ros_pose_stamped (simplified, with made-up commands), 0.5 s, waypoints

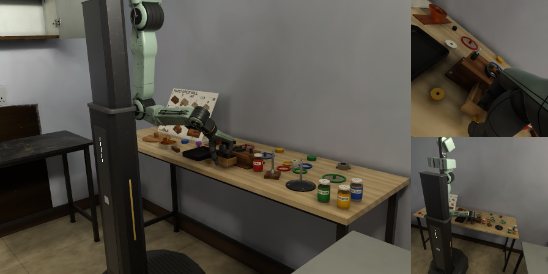R 281 -232 858, 4 0 -100, 99 10 4, 11, tips 20 34 148, 21 76 150, 8 54 76, -14 52 68. Base. Camera -721 -1520 1391, 56 79 -25, 81 -59 -3
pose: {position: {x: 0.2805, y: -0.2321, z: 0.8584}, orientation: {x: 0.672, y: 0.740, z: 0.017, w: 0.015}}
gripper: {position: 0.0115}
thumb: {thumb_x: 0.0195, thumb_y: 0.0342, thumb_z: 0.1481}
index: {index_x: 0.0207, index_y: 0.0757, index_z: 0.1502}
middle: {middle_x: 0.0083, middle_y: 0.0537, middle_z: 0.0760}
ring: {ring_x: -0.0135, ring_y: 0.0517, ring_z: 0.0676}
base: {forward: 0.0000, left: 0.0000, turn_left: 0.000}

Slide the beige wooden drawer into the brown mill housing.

pose: {position: {x: 0.3032, y: -0.2264, z: 0.8587}, orientation: {x: 0.682, y: 0.731, z: 0.018, w: 0.019}}
gripper: {position: 0.0000}
thumb: {thumb_x: 0.0228, thumb_y: 0.0473, thumb_z: 0.1450}
index: {index_x: 0.0230, index_y: 0.0628, index_z: 0.1466}
middle: {middle_x: 0.0083, middle_y: 0.0529, middle_z: 0.0766}
ring: {ring_x: -0.0135, ring_y: 0.0508, ring_z: 0.0681}
